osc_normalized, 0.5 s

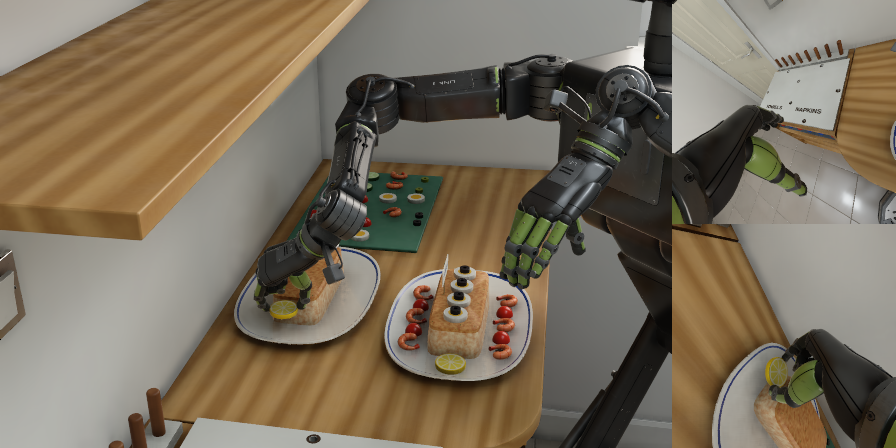R 564 -298 67, -17 -30 -94, 88 -48 0, 28, tips 15 17 124, 15 76 126, 6 44 71, -10 41 62, -21 40 56. L 430 179 317, 0 0 -100, -100 0 0, 96, tips 15 12 123, 21 -106 124, 4 -106 125, -13 -107 122, -28 -104 102. Base. Camera 1171 915 858, -46 -78 -43, -85 52 -4

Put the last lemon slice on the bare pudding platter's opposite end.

[-0.024, -0.021, -0.253, 0.000, 0.001, -0.021, 0.72, 0.000, 0.000, 0.000, 0.000, 0.000, 0.000, 0.000, 0.000, 0.000, 0.000, 0.000, 0.000, 0.000, 0.000, 0.000, 0.000, 0.000, 0.000, 0.000, 0.000, 0.000, -1.00, 0.000, 0.000, 0.000, 0.000, 0.000, 0.000, 0.000, 0.000, 0.000, 0.000, 0.000, 0.000, 0.000, 0.000, 0.000, 0.000, 0.000, 0.000]
